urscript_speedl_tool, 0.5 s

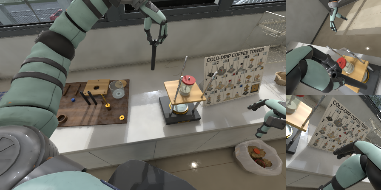R 341 331 159, 0 100 0, 38 0 93, 81, tips 13 -10 103, 18 89 104, 3 90 105. L 36 184 396, 0 100 -1, -94 0 35, 8, tips 13 -26 104, 20 -46 105, 6 -47 105. Base. Head 22 45. Camera 1384, -3 77 64, 100 4 0

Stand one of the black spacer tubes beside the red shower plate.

speedl(in_tool([0.000, 0.000, 0.000, 0.00, 0.00, 0.00]), a=5) # right
rq_move(0) # right
set_thumb([0.000, 0.000, 0.000]) # right
set_index([0.000, 0.000, 0.000]) # right
set_middle([0.000, 0.000, 0.000]) # right
speedl(in_tool([-0.069, -0.107, -0.038, 0.00, 0.01, -0.69]), a=5) # left
rq_move(255) # left
set_thumb([0.000, 0.000, 0.000]) # left
set_index([0.000, 0.000, 0.000]) # left
set_middle([0.000, 0.000, 0.000]) # left
set_base([0.000, 0.000, 0.000])
set_head([0.00, 0.00])
